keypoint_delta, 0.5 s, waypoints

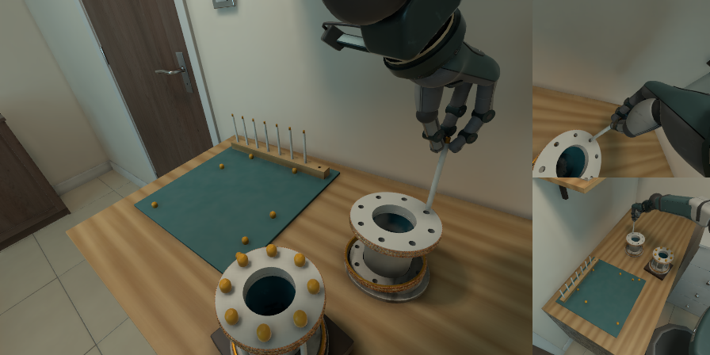R 206 185 311, 12 99 7, 96 -13 26, 0, tips 15 39 124, 21 51 126, 4 54 125. Base. Camera 425, -7 57 82, 99 13 0

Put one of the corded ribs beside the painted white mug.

R500541500500500499500500499t500501500i500499500m500499500 B500500500
